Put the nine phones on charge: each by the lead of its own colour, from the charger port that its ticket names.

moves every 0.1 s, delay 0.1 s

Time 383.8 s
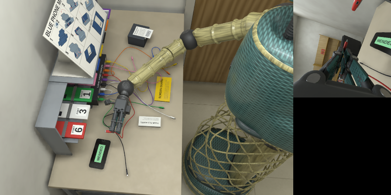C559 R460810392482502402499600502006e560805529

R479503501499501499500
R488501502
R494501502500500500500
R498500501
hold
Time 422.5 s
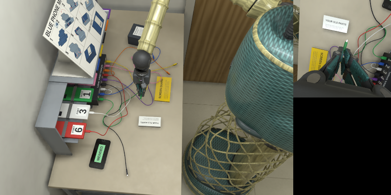C559 R493814450498599490402501522006e540696549

R497497495500533500500e497492491
R498498494500532500500e496491489
R497497493500532500500e495492487
R496497492500533500500e495491487
R496497492500532500500e495493487
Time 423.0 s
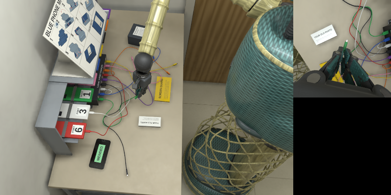C559 R491813447493599493433500574006e538690543

R494497493497529498500e497499494
R492497494493525497500e501507506
R490497496487519496500
R490497497482514495500
R489497499477510494500
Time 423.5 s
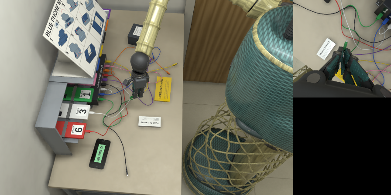C559 R487811443494598483474515596006e538692544

R488498499474507495500e523556548
R487499500472506496500e526566546
R487499500472506496500
R488498499472506497500
R488499498472506498500e531577526
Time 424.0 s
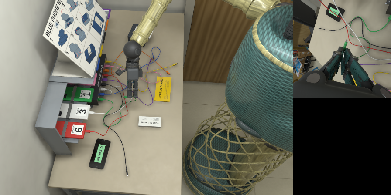C559 R480810442498580440491560580006e549721566

R488500499472506499500e531575519
R489501500472506499500e528567511
R488500498472506500500e526561505
R488499497472506501500e524561498
R487500497473506501500e523561493
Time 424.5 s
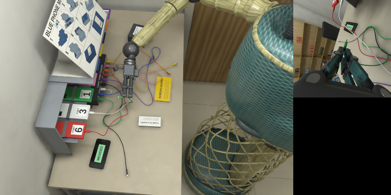C559 R474810442492541409500591541006e564756574

R486501498474506501500e521560487
R482501498478505502500e516555481
R478502499483505502500e509546477
R474503499489503501500e498529477
R472502500494502501500e490515479
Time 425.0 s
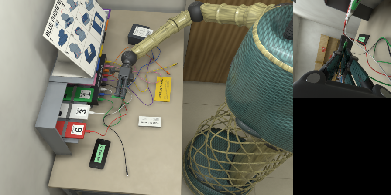C559 R464810441483503402501600503006e572784566

R475501501e488506484
R482502501e490501489
R489501500
R495500500
hold
